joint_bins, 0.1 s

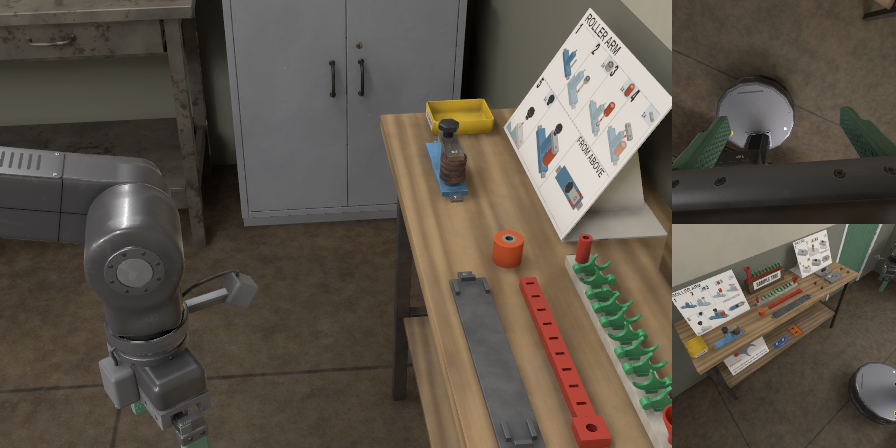R joints 24 21 83 0 76 -24, 438 -239 263, 0 0 -100, 0 -100 0, 110. Torso joints 473. Base. Camera 250 -792 888, 47 68 -56, 82 -58 -2

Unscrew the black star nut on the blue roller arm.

128 128 128 128 128 128 255 128 141 132 128
